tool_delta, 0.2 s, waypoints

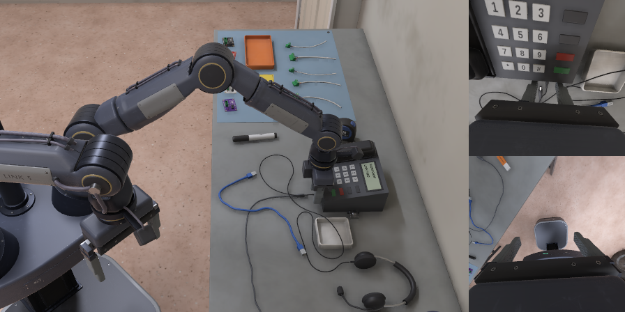R -184 758 492, 0 100 0, -69 0 -72, 110. L 223 1058 874, 0 100 -1, 3 -1 -100, 36. Camera 1888, 0 72 69, 100 0 0

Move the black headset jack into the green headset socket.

R500500500500500500500 L499500480
